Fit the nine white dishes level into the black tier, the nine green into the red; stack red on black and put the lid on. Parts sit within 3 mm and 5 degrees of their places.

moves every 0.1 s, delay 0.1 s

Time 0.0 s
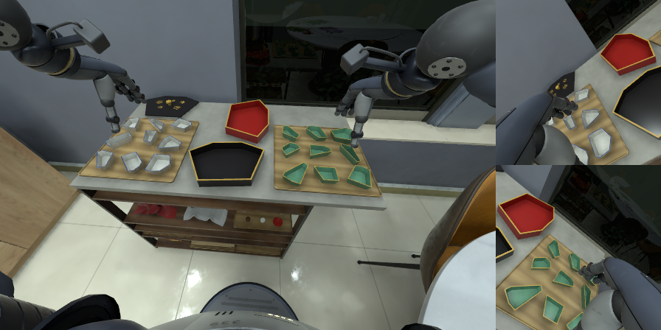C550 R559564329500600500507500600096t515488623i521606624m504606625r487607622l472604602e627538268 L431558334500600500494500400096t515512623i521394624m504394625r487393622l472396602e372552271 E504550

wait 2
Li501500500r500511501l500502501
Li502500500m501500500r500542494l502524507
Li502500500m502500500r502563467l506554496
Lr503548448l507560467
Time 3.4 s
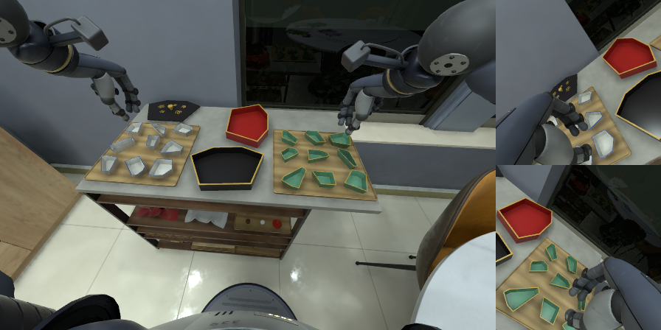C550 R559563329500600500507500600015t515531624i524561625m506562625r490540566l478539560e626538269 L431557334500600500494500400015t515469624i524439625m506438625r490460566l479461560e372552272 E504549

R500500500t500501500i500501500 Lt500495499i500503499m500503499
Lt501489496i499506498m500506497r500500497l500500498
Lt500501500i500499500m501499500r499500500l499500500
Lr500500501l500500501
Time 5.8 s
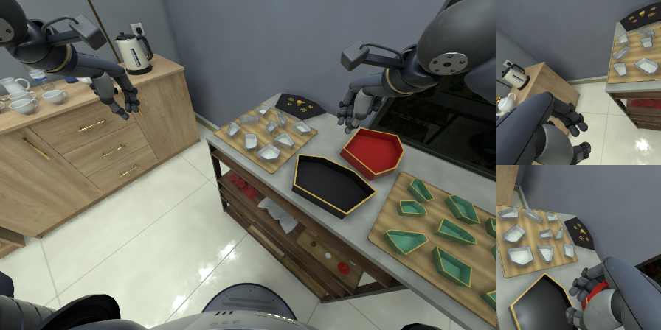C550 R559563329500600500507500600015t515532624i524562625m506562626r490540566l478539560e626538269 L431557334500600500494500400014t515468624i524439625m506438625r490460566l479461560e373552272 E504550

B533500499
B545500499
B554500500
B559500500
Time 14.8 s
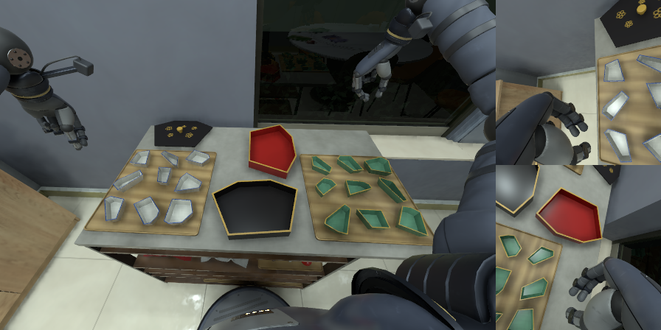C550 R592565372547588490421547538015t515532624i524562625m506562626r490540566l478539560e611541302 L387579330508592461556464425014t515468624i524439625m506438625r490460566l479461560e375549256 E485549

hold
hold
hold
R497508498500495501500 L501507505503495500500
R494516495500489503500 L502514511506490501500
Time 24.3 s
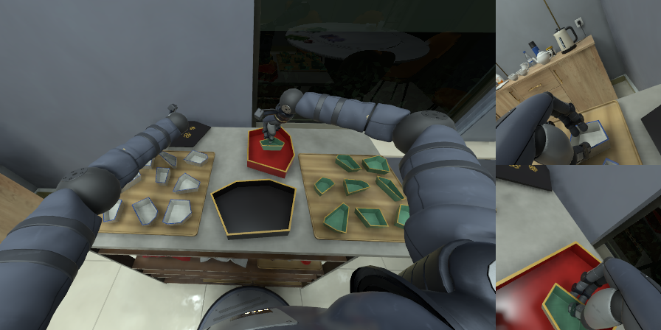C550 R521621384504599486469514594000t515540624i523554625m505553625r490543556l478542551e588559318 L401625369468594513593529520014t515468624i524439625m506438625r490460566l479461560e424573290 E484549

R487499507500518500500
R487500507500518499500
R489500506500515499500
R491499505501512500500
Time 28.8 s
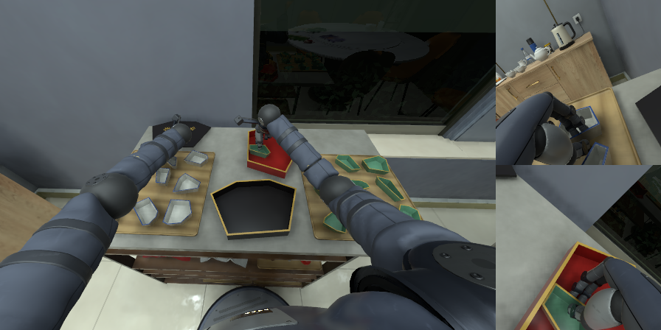C550 R513634388499599487498513599003t515537624i523555625m505554626r490543556l478542551e561603308 L401635369468594513593529520003t515463624i524445626m506445625r490460566l479461560e431578290 E484549

Rt500496500i500505500m500506500r500498504l500498503 Lt500499499i500502499m500501499
Rr500499503l500499503 Lt500494497i499504498m500502498r500500499l500500499
Rt500498500m501503500r500498507l501498506 Lt501488495i498505497m500504497r500500497l500500497
Rl501500504 Lt502485495i498506497m500506497
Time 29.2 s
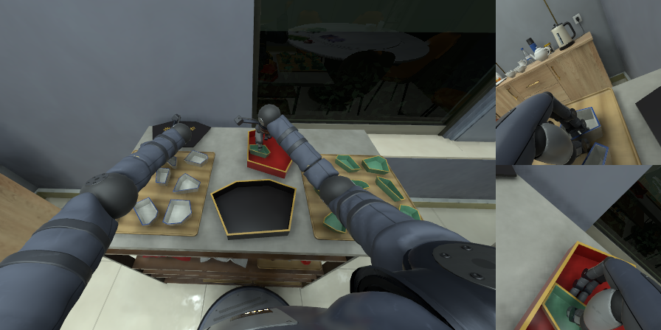C550 R513635388499599487498513599012t514533624i523561625m506560626r490541559l478541554e561603308 L401635369468594513593529520000t515462624i524448625m506447625r490460566l479461559e431578290 E484549

Rr500500504l500500503 Lr500500497l501500497
Rr500500502l500500502 Lm499506497r500500497
Rr500500502 Lt501488496i498507498r500500497l501499498
Lr500500497l500500498
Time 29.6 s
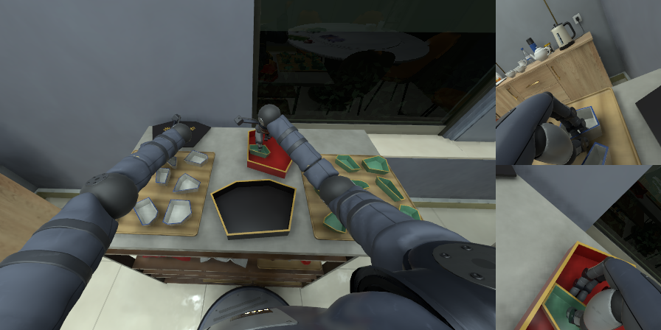C550 R513635388499599487498513599014t515533624i523561625m506561626r490540565l478540558e561603308 L401635369468594513593529520000t515460624i524447625m506447625r490460562l479461556e431578290 E484549

Rl501499501
R500498500 L500498499r500499497l500500498
R500492500 L500489499
R500484499 L500480500
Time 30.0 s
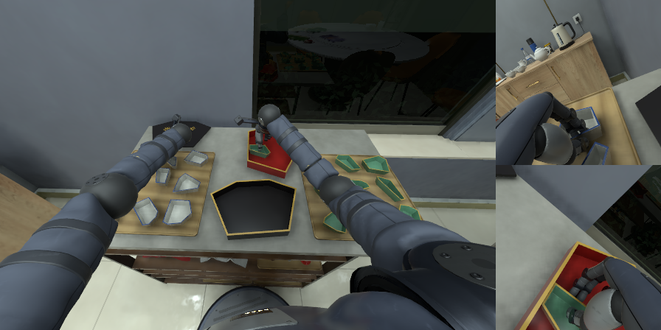C550 R513634388499599487498513599014t515533624i523561625m506561626r490540566l479539559e561602308 L401635369468594513593529520000t515461624i523447626m506447625r491460558l479460553e429577289 E484549

R502478497500498500500 L501474499500501500500t502487495r499499499l500499499
R506477494501497500500 L504473497500503500500
R515482487502493500500 L508481494500507500500e471493494
R524489479503489500500 L514490492500511500500r500499499l500499499
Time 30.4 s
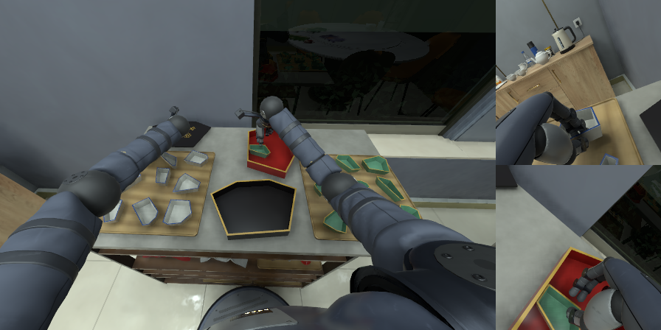C550 R515625386500599488494512599014t515533624i523561625m506561626r490540566l479539559e566601308 L403624368468594515594529517000t515460624i523447626m506447625r490459557l478459552e419574288 E484549

R532495472504486501500 L519497488500516499500
R536498468504484501500 L522499486500519499500
R538500466504483501500 L523500485499519500500
R539500466504482502500 L524500485499519500500
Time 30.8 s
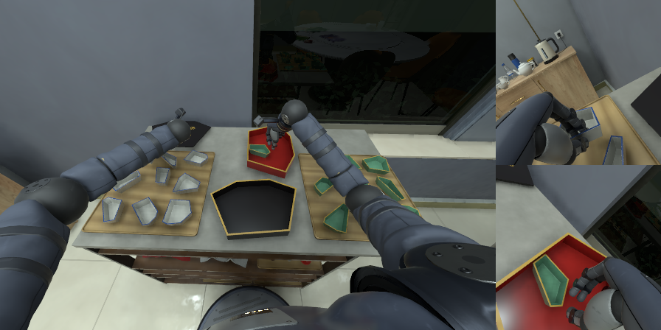C550 R529623374501600494473506596014t515533624i523561625m506561626r490540566l479539559e587605297 L411622363473594522595529493000t515460624i523447626m506447625r490458556l478458551e406575282 E484549

R539501467504482502500 L523501485500519500500e479499487
R539501467504482502500 L523500486500519500500e481497488
R539500466504483503500 L523500486500519499500e483498489
R539500466504483503500 L523500486500520499500
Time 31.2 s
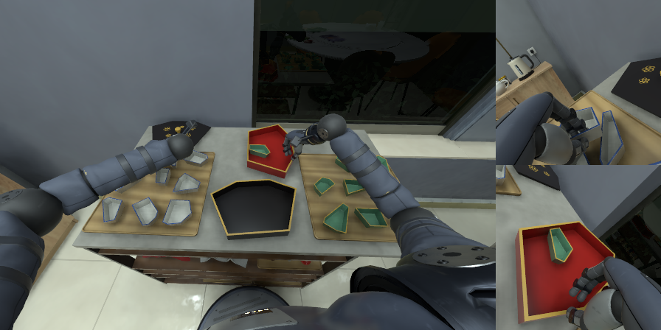C550 R546623360499600501448498585014t515533624i523561625m506561626r490540566l479539559e609602278 L422623357480594529589529466000t515460624i523447626m506447625r490458556l478458551e398574276 E484549

R539500466503482503500e538480453 L522500486500520500500
R538500467503482503500e529483453 L522500486500519500500
R539500468503483504500e519491454 L522500487500519500500
R539500468503483504500e509500457 L522500487499519500500
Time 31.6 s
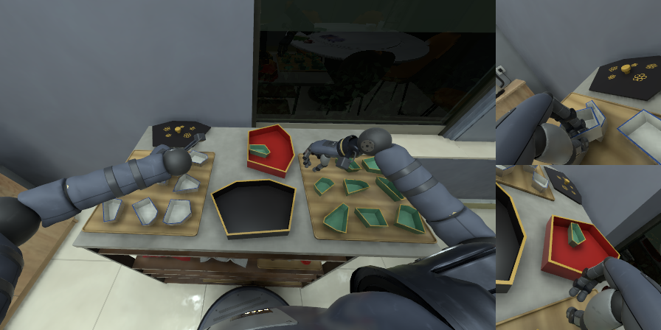C550 R562623346493600506428490568014t515533624i523561625m506561626r490540566l479539559e623595258 L432623351490594533575529441000t515460624i523447626m506447625r490458556l478458551e392574272 E484549

R540501467502483504500 L522499487499519500500
R540501467502483504500 L523500487500520499500
R540501467502482504500 L523500486500520499500
R540501467501482504500 L522500486500519500500e491495492
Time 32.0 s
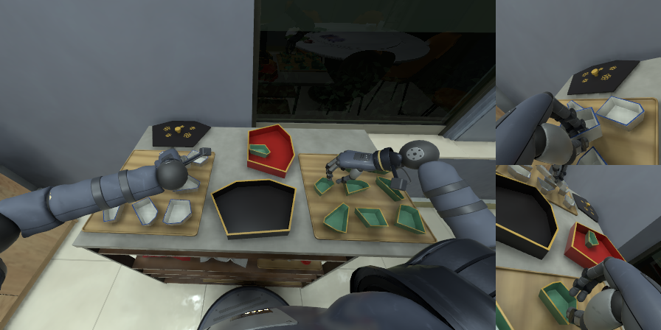C550 R579622331485598509413482547014t515533624i523561625m506561626r490540566l479539559e622597242 L443622346500594534555529421000t515460624i523447626m506447625r490458556l478458551e387573267 E484549

R540502467501483505500 L522500487500519500500e491493493
R538502470501484505500 L521500488500518499500e492495493
R524501481500490503500 L513500492500511499500
L504500498500504500500
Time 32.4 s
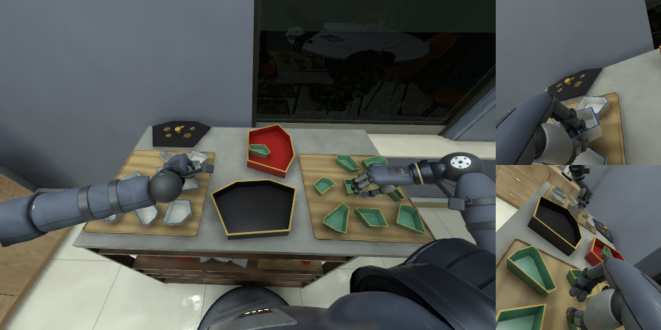C550 R595622319476597507406475524014t515533624i523561625m506561626r490540566l479539559e622597237 L452623340509594533532529410000t515460624i523447626m506447625r490458556l478458551e384571265 E484549

hold
R500501500
hold
hold
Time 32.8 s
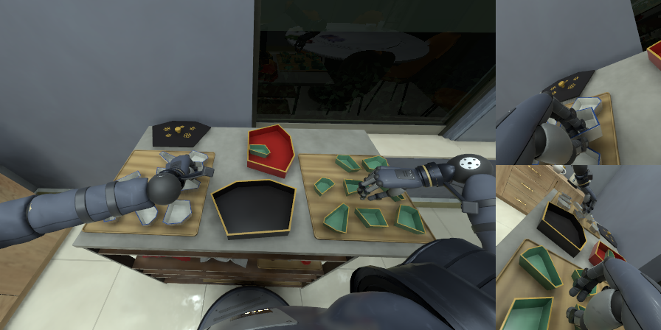C550 R596623318476597506406475523014t515533624i523561625m506561626r490540566l479539559e622597237 L453623340509594533530529409000t515460624i523447626m506447625r490458556l478458551e385571265 E484549

hold
R500501499
hold
hold
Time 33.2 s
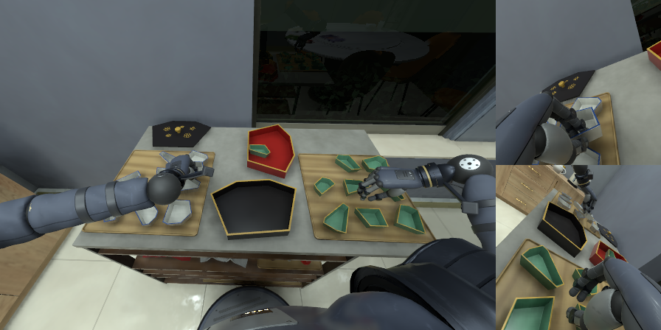C550 R596623317476597506406475523014t515533624i523561625m506561626r490540566l479539559e622597237 L453623340510594533531529409000t515460624i523447626m506447625r490458556l478458551e385571265 E484549

hold
R517500486500492502500 L509499494500508500500
R532501474501485504500 L519499489500516500500
R533503473501485504500e509484495 L523499487500519500500
R526506479500489503500e513477495 L523500486500520500500
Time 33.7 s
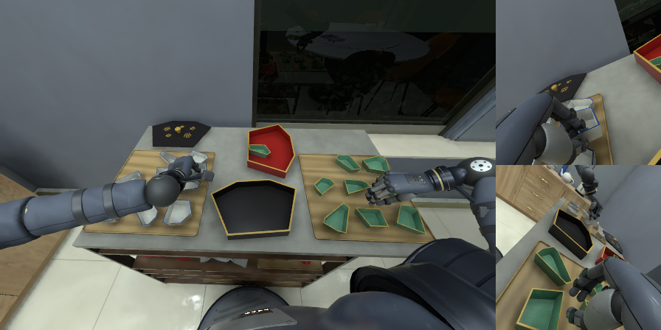C550 R604623310472596503405471510014t515533624i523561625m506561626r490540566l479539559e624594235 L459623337514594531516529406000t515460624i523447626m506447625r490458556l478458551e383570264 E484549

R514505489500494501500e509484497 L522500487500520500500
R504502496 L522500488500519499500
L523500487500519499500e500492502
L523500487500520500500
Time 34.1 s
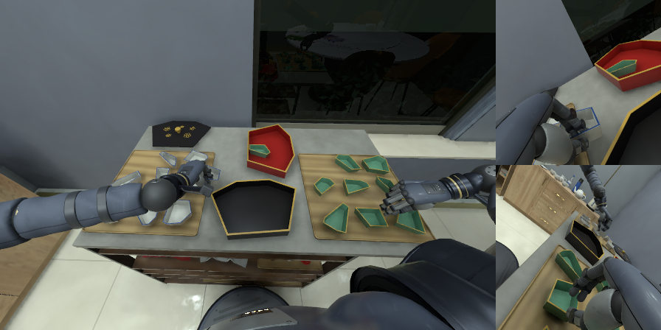C550 R609625306470595501405470503014t515533624i523561625m506561626r490540566l479539559e626590234 L469623331523594525488528405000t515460624i523447626m506447625r490458556l478458551e382567263 E484549

L523499488500520500500
L523500488500519499500
L523500487500519499500
L522499487500519500500
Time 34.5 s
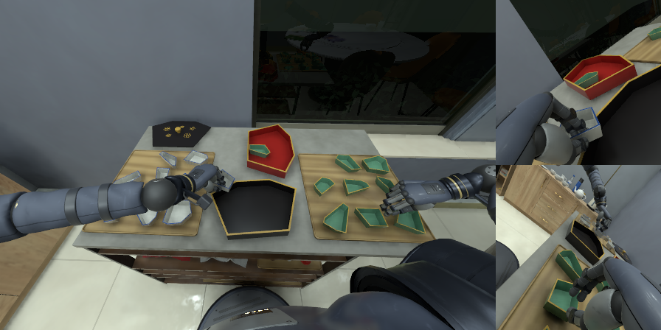C550 R609625306470595501405470503014t515533624i523561625m506561626r490540566l479539559e626590234 L479623326530594518461529413000t515460624i523447626m506447625r490458556l478458551e384563266 E484549

L523499488500519500500
L523500488500519500500e513475517
L523500488500520500500e517473519
Re500500500 L523499488499520500500e521472520
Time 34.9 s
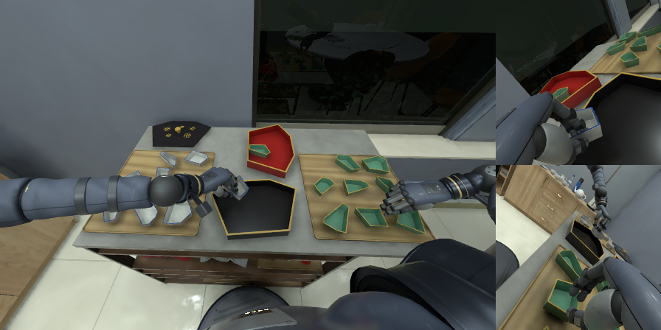C550 R609625306470595501405470503014t515533624i523561625m506561626r490540566l479539559e626590234 L490623320533594509437529428000t515460624i523447626m506447625r490458556l478458551e389554273 E484549

L524499487499519500500t502488496i498508497r500499499e526470521
L524500488500519500500
R500500500 L524500488500519500500
L523500488500519500500
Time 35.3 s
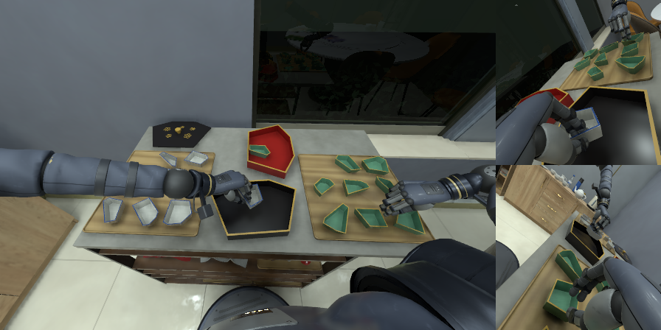C550 R609626306470595501405470503014t515533624i523561625m506561626r490540566l479539559e626590234 L501624314534594498418528450000t515461624i523448626m506447625r490457556l478458551e402542283 E484549

L523500488500519500500
L523500487499519500500
L524499487499520500500
L524499488500519500500e537490509
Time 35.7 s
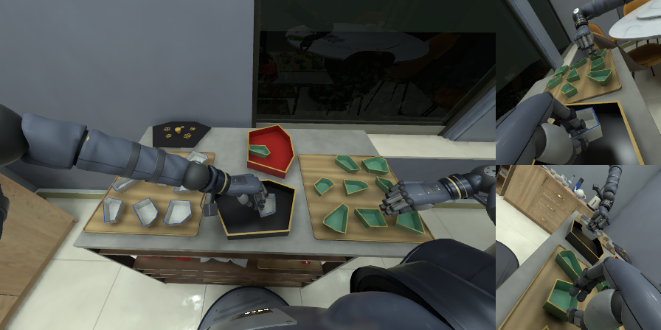C550 R609625306470595501405470503014t515533624i523561625m506561626r490540566l479539559e626590234 L511623308532594488407528475000t515461624i523448626m506447625r490457556l478458551e421532289 E484549

L520500490500516500500e527501507
L515500492500512500500e518504505
L508500495500507499500e510503503
hold
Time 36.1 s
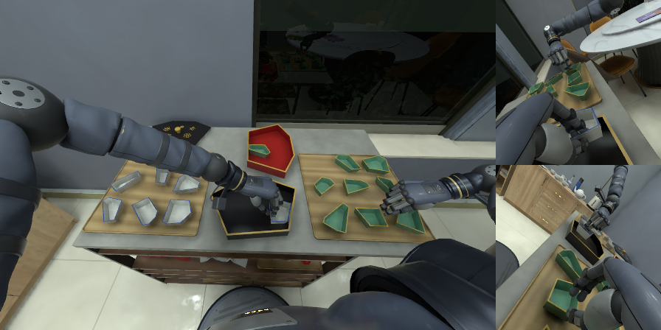C550 R609625306470595501405470503014t515533624i523561625m506561626r490540566l479539559e626590234 L519623304528594481404528497000t515461624i523448626m506447625r490457556l478458551e429532291 E484549

hold
hold
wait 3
R499499501
hold
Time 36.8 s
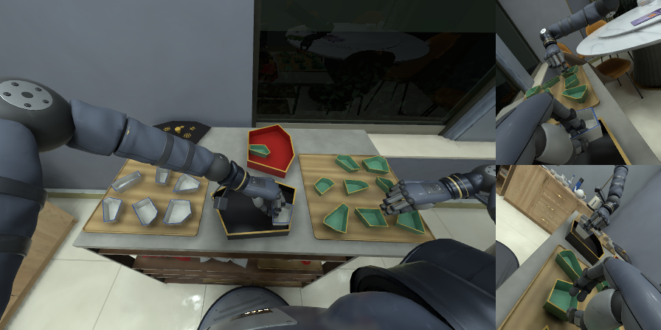C550 R609625306470595501405470503014t515533624i523561625m506561626r490540566l479539559e626590234 L519623304529594481404529497000t515461624i523448626m506447625r490457556l478458551e429532291 E484549

hold
hold
R499504499 L499505499498497498500
R499508499 L498512499497494495500e480528501
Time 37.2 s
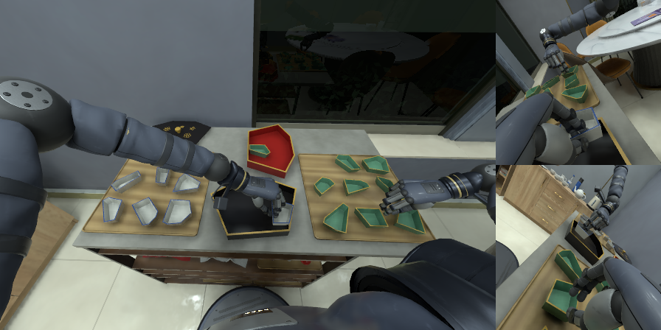C550 R609625306470595501405470503014t515533624i523561625m506561626r490540566l479539559e626590234 L519624304530593480405530495000t515461624i523448626m506447625r490457556l478458551e428534292 E484549

R499511499 L498517500e482531501
R499512500 L498518500499499499500e493522501
R500513500 L500517499e501516502
R500513500 L502515499500500500500e500513501
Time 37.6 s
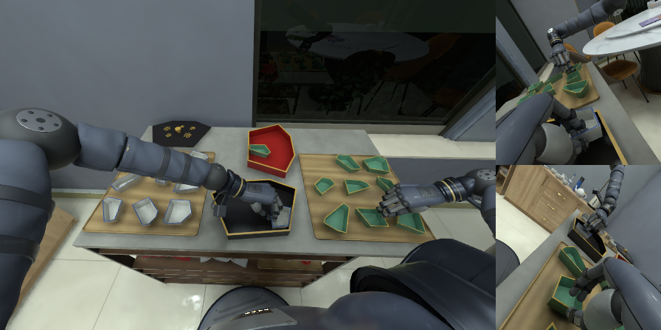C550 R609631306470595501405470503014t515533624i523561625m506561626r490540566l479539559e626591234 L519631303534592479406533491000t515461624i523448626m506447625r490457556l478458551e424544292 E484549

R500510500 L501511499e501509501
R500507499 L500507499
R500505500500500500500 L500505499
R500504500 L500504500
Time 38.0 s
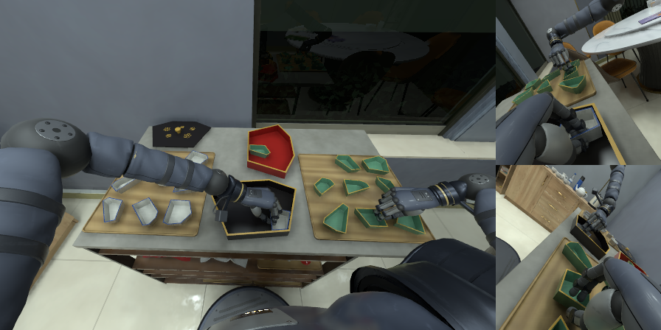C550 R609635306470595501405470503014t515533624i523561625m506561626r490540566l479539559e625592235 L519636303534592479406533491000t515461624i523448626m506447625r490457556l478458551e425548293 E484549

R500502500
hold
hold
Rt500504500i500497500m500495500 Lt502491497i499505498m500504499
Rt500505500i500496500 Lt501497499i500502499m500501499
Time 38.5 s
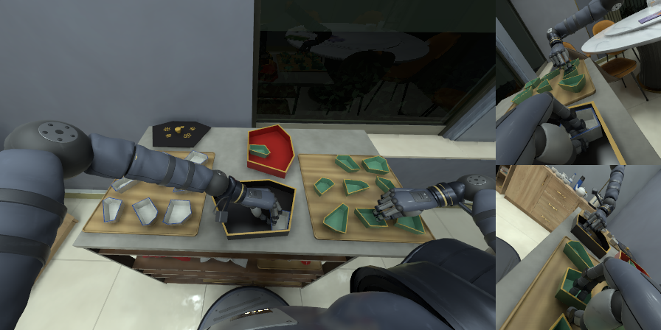C550 R609635306470595501405470503013t515533624i523561625m506561626r490540566l479539559e625593235 L519636303534592480406533491000t515461624i523448626m506447625r490457556l478458551e425549293 E484549

Ri500496500m500494500 Lt500501500i500499500m500499500
Rt500504500i500496500m500494500 Lt500502500i500498500m500498500
Rt500504500i500496500m500494499 Lt500503500i500497500m500497500
Rt500504500i500495500m500499499 Lt500504500i499496500m500496500
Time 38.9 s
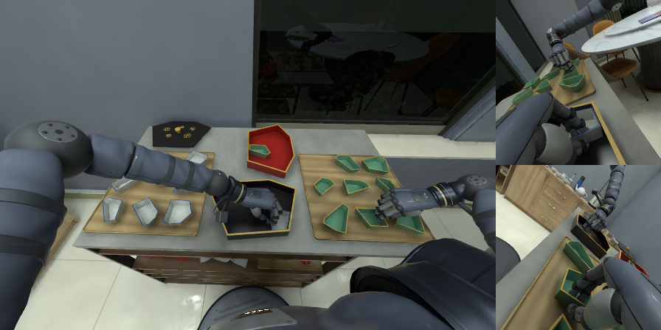C550 R609635306470595501405470503002t515538624i523556625m507554626r490540566l479539559e625593235 L519636303534592480406533491003t515463624i523446626m506445625r490457556l478458551e424549293 E484549

Rt500499500i500495500 Lt500505500i500493500m500495500r500502504l501502502
Rt501506498i500499499m499496498 Lt500503500m500496500r500501503l501502505
Rt501512496i499497498m499492498r500500497l500500498 Lr500502506l501502505
Rt502516494i498496497m499492497 Lr500501504l500501502
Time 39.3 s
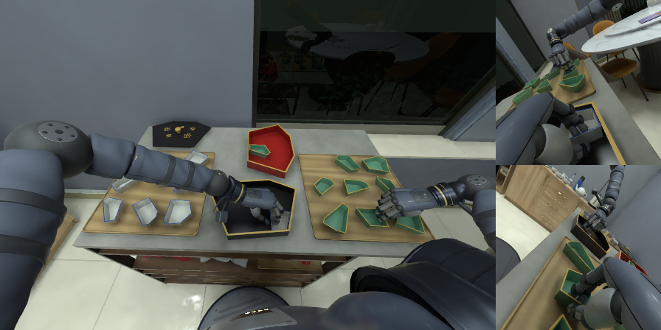C550 R609635306470595501405470503000t515538625i524553625m506553625r490540566l479539559e625593235 L519636303534592480406533491013t515467624i523439626m506440625r490459559l479460554e424549293 E484549

Ri498494497r500500497l501500497 Ll500500502
Rm499492496r500500497 Lr500500502l500500502
Rt501514495i499493498l501501498 Lr500500502
Rm500492496r500500497l500500498 Lr500500502l500500502
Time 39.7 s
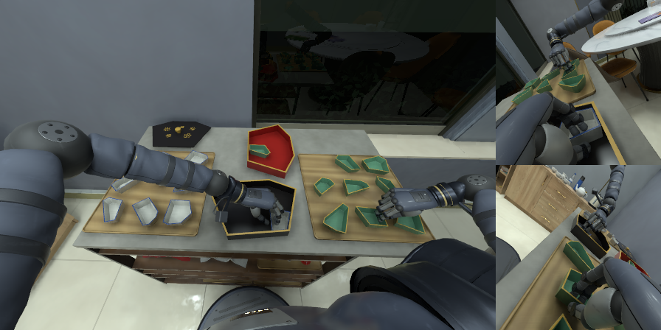C550 R609635306470595501405470503000t515540624i523554625m506552626r490540561l479539556e625593235 L519636303534592480406533491014t515468624i523438626m506439625r490460563l479461557e424549293 E484549

Lr500500502
R500498500r500501497l500500498 L500498499r500500502
R500489500 L500492499
R499479500 L500484500
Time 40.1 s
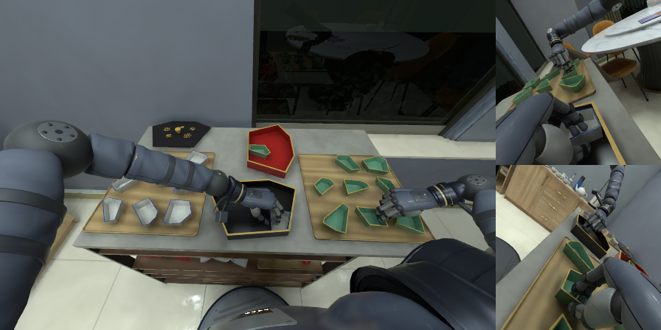C550 R609634306470595501405470503000t515539624i523553625m507552626r490541558l479539553e625592235 L519635303534592480406533491014t515468624i523438626m506439625r490460566l478461559e424547292 E484549

R497472501r499501498l500501499 L498478501500498500500
R493470504500501500500 L494477501500497500500
R482477511500502500500e504495505 L485480503501493500500
R472486518499503500500r500501499l500501499e503497509 L477484505501488500500
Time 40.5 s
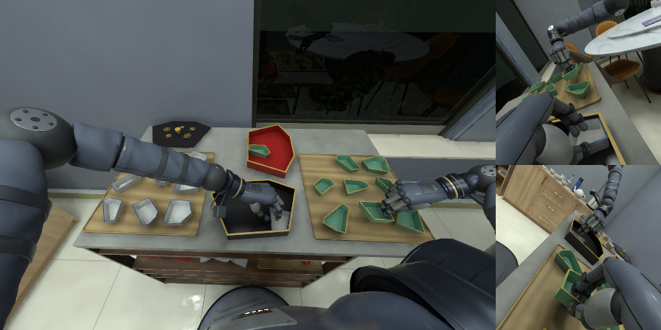C550 R606623308470595502405470504000t515540624i523553625m507552626r490542557l478540552e626590235 L517626304535592481406533488014t515468624i523438626m506439625r490460566l478461559e419540290 E484549

R463493524500504500500e502500513 L470491507501484501500
R458497528500505500500 L466497508501482501500
R456499529500505501500 L464500508501481501500
R456499529501505501500 L464500508502481501500
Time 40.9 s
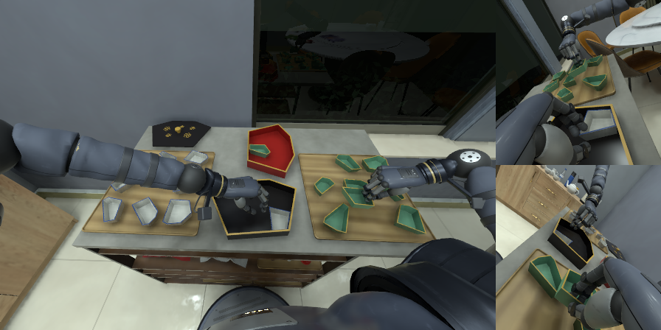C550 R590620318471596502405470510000t515540624i523553625m507552626r490542556l478541551e627589243 L504622307537593492412532465014t515468624i523438626m506439625r490460566l478461559e401541282 E484549

R456500529501506500500 L465500508502481501500
R456500529501506500500e501494526 L465500508501482502500
R456499529501505501500e501492529 L465500508501481502500
R456500530501505501500 L465500508501481502500
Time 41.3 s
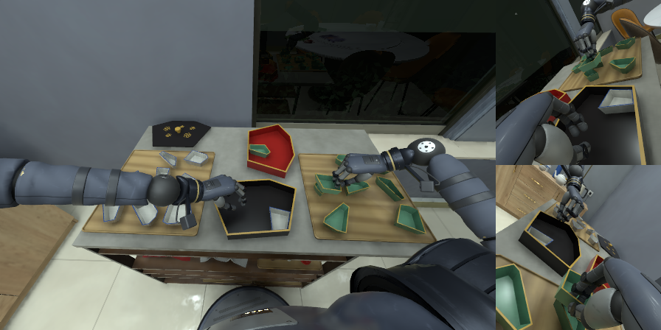C550 R571620331471596504406471517000t515540624i523553625m507552626r490542556l478541551e628587255 L488622312535593505425531442014t515468624i523438626m506439625r490460566l478461559e385549269 E484549

R456500530501506500500 L465500508501481502500
R456499530501506500500 L466500509501481502500
R456499530501506501500 L466500509501481502500
R456500530501506501500 L466500509501481502500
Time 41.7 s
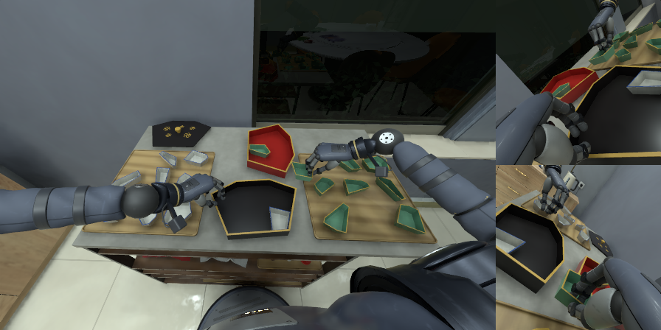C550 R552620344471596506407471524000t515540624i523553625m507552626r490542556l478541551e623587270 L473622315530594516444530423014t515468624i523438626m506439625r490460566l478461559e376555257 E484549

R455500530501505501500 L466500509501481502500e488508479
R455500530501505500500 L466500508500481502500e491506482
R455500530501506500500 L465500509500481502500e492504484
R456500529501506500500 L466500509500481502500e493504486
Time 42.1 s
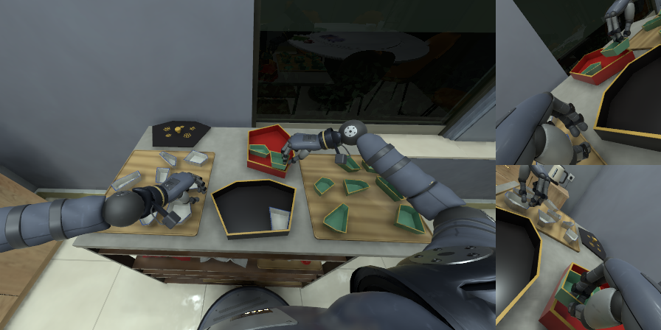C550 R532620357472596508410471531000t515540624i523553625m507552626r490542556l478541551e610595285 L457622319521595523468529410014t515468624i523438626m506439625r490460566l478461559e371558248 E484549

R463500525501505500500 L466500509500481502500e495502489
R471500519 L466499509500481502500e496501491
R484501511501502500500 L466500509500481502500e498501494
L467500509500481502500
